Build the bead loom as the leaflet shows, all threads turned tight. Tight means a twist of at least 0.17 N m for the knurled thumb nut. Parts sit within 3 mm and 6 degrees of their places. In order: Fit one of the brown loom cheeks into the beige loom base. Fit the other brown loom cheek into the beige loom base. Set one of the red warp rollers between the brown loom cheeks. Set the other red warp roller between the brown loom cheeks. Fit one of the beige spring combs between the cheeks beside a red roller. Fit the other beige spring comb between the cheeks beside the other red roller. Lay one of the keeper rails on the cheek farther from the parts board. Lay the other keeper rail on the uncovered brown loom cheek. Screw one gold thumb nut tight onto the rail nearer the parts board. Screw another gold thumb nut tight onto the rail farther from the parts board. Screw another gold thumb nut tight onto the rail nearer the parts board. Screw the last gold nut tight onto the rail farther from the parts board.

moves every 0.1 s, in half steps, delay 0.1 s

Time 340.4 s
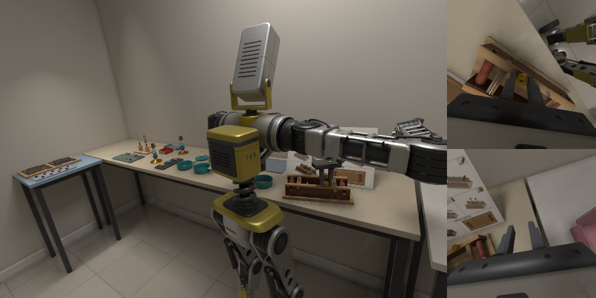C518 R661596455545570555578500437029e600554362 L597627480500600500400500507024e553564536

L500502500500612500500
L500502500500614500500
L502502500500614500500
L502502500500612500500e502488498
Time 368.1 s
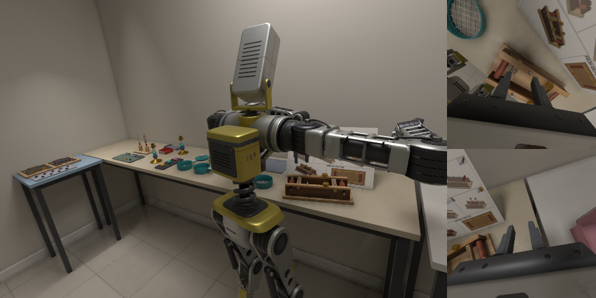C518 R661596455545570555578500437029e600554362 L578612518501600499599499514041e526548569

L448502606502434502500
L450500604502434502500
L450500604500434502500
L448500606500434500500e403496527
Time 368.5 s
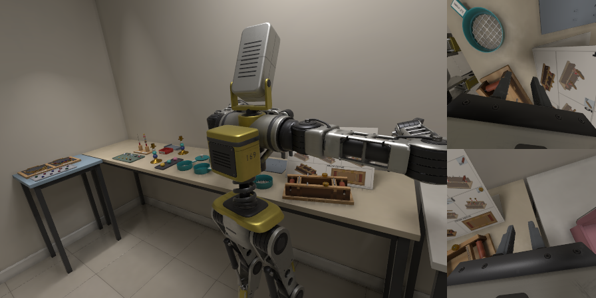C518 R661596455545570555578500437029e600554362 L568612538500600500584500555041e511549577

L448500606500434500500
L450502604500434500500
L451514602500434502500
L451524598502436502500
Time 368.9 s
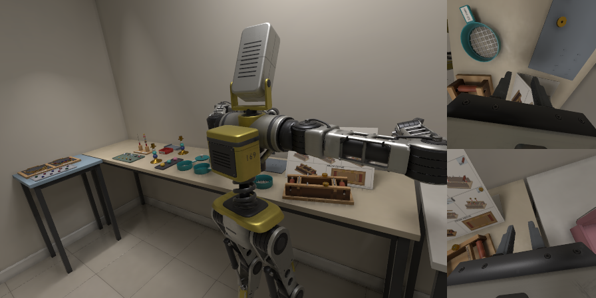C518 R661596455545570555578500437029e600554362 L556613561501600499547500588041e489549582

L454538595502436500500
L457552589500434500500e454514497
L458562587500434500500e464512497
L458564583500438500500
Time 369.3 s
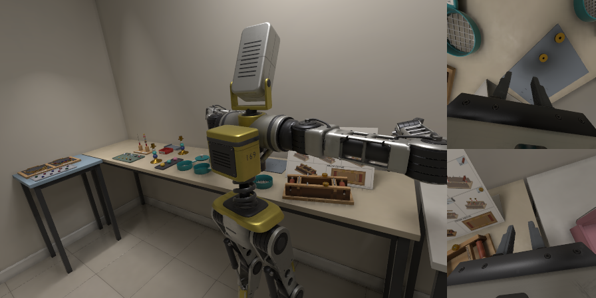C518 R661596455545570555578500437029e600554362 L545624584500600499493501600041e475553581

L466554567500450500500
L476538546502464500500
L489518522502482500500
hold
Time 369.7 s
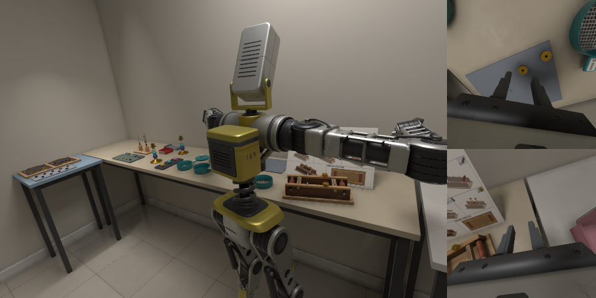C518 R661596455545570555578500437029e600554362 L539633594500600500465500594041e472556581

L502498500500500500500
hold
hold
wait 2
L500522498
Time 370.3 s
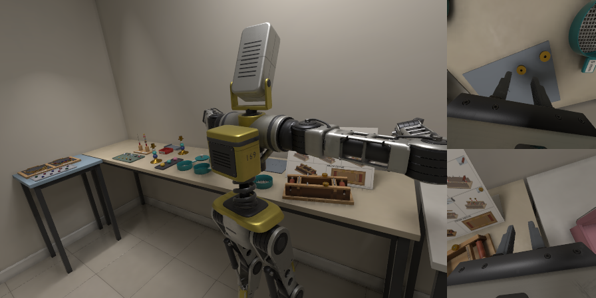C518 R661596455545570555578500437029e600554362 L540633594500600500465500594041e472556581

L500542498
L500552500
L500550500
L500538500
